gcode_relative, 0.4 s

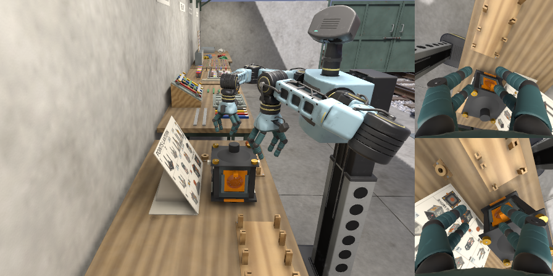R 436 -107 224, 4 6 -100, -86 52 0, 56, tips 19 -37 131, 19 36 131, -19 36 131, -19 -36 131. L 326 272 298, 0 -3 -100, 94 35 -1, 38, tips 19 27 131, 19 -27 131, -19 -26 131, -19 27 131. Base. Camera 492 1059 676, 2 -92 -39, -100 -2 0

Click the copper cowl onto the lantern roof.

T1 G91 G1 X-44.8 Y-92.4 Z-1.3 A-0.9 B0.7 C-9.2 S56.8
T2 G91 G1 X1.0 Y4.6 Z0.3 A0.2 B0.0 C0.6 S38.3
